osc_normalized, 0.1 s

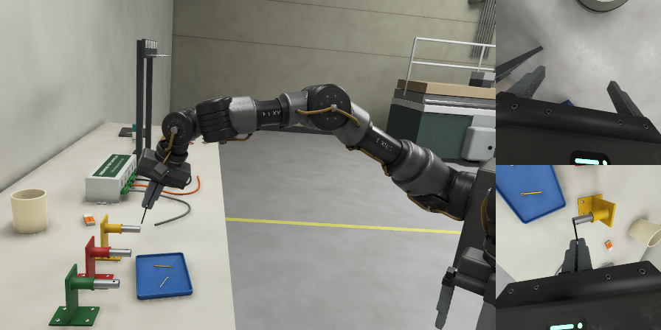R 574 -751 933, 14 -37 -92, 76 -55 34, 2. L 494 -70 918, 0 0 -100, 0 100 0, 110. Camera 1090 -66 1278, -76 -59 -27, -63 77 9

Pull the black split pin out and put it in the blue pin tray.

[0.008, 0.067, -0.030, 0.052, -0.126, -0.234, 1.00, 0.000, 0.000, 0.000, 0.000, 0.000, 0.000, -1.00]
